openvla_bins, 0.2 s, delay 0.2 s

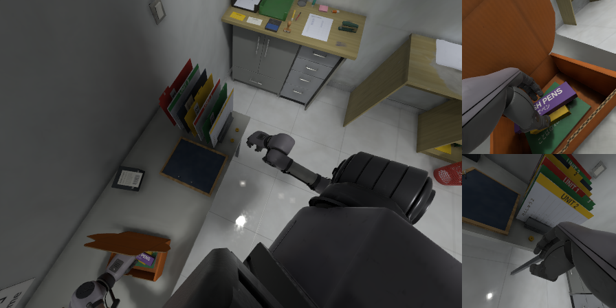R 120 -35 815, 0 32 95, -73 -65 22, 20, tips 15 29 124, 22 65 125, 5 64 125, -12 65 122, -32 66 110. L -436 481 731, 1 30 95, -41 87 -27, 42, tips 15 -18 124, 23 -75 126, 5 -75 125, -13 -75 122, -34 -75 109. Base. Camera 901, 0 -32 -95

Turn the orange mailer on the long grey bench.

128 128 128 128 128 128 53 128 128 128 128 128 128 128 128 128 128 128 128 128 128 128 121 127 101 128 125 121 78 128 128 128 128 128 128 128 130 128 128 130 128 128 130 128 128 128 128
